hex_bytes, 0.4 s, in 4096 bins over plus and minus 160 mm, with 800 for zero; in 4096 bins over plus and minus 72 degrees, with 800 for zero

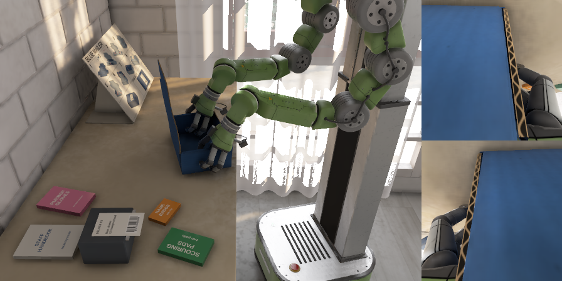R -91 740 1198, -51 85 -13, 23 -1 -97, 20, tips 18 -18 131, 18 18 130, -18 18 131, -18 -18 130. L -38 731 973, -54 83 -12, 22 0 -98, 13, tips 18 16 127, 18 -13 126, -18 -10 126, -18 17 127. Base. Camera 754, -1 55 84, 100 2 0

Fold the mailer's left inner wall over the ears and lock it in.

8007FC802800800800D8A8008008008008008008008008008008008007ED8247E8800800800FF28008008008008008008008157FB800800800800800800
